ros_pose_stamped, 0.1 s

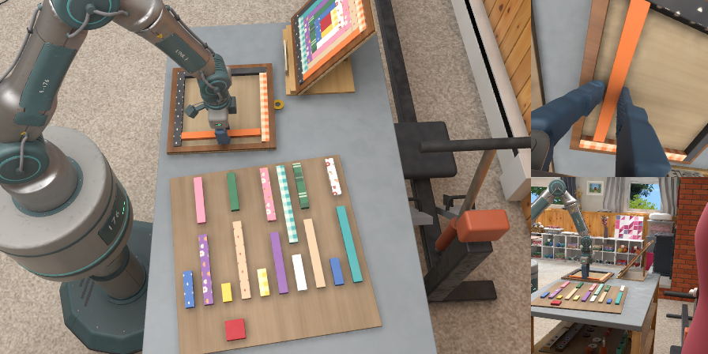R 401 283 24, -1 7 -100, -22 97 7, 25. Base. Camera 693 -458 1163, -12 47 -88, 98 18 -4
pose: {position: {x: 0.4010, y: 0.2826, z: 0.0242}, orientation: {x: 0.110, y: -0.993, z: -0.034, w: 0.003}}
gripper: {position: 0.0252}
base: {forward: 0.0000, left: 0.0000, turn_left: 0.000}

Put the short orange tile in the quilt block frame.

pose: {position: {x: 0.3948, y: 0.2796, z: 0.0296}, orientation: {x: 0.110, y: -0.994, z: 0.021, w: -0.005}}
